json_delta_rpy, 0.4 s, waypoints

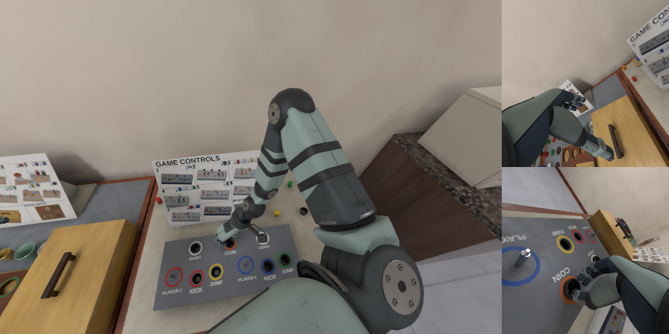R 327 -65 887, 0 0 -100, 17 99 0, 16, tips 13 26 104, 20 55 105, 5 55 105, -8 34 55. L 437 332 1196, 1 1 -100, -100 -1 -1, 81, tips 13 10 103, 18 -89 104, 3 -89 105, -11 -90 102. Base. Head -30 49. Camera 121 -37 1519, 57 -32 -76, -49 -87 0

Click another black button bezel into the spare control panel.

{"right": {"position": {"x": 0.4, "y": -0.8, "z": -1.9}, "grip": 0.01, "thumb": {"thumb_x": -0.2, "thumb_y": 0.0, "thumb_z": 1.2}, "index": {"index_x": 0.3, "index_y": -2.8, "index_z": 0.2}, "middle": {"middle_x": 0.0, "middle_y": -2.7, "middle_z": 0.2}, "ring": {"ring_x": 0.0, "ring_y": 0.0, "ring_z": 1.0}}, "left": {"position": {"x": 0.1, "y": -0.1, "z": 0.0}, "rotation": {"roll": 0.1, "pitch": 0.0, "yaw": 0.0}}}
